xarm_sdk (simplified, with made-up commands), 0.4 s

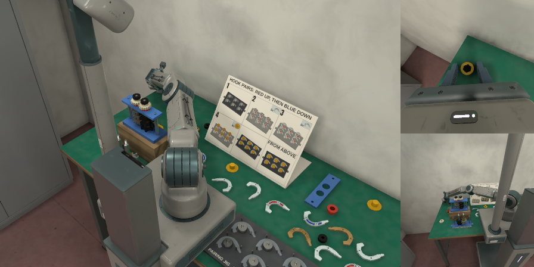R 587 662 837, 56 37 -74, 54 -84 -1, 43. Base. Camera -493 -590 1971, 55 52 -66, 68 -74 -1
arm.set_servo_cartesian([587.5, 661.5, 837.3, -179.6, -42.2, 32.5])
arm.set_gripper_position(331)
base.move(0.0, 0.0, 0.0)

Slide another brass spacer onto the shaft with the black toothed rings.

arm.set_servo_cartesian([587.4, 661.9, 837.4, -179.5, -42.0, 32.4])
arm.set_gripper_position(3)
base.move(-0.1, 0.0, 0.0)
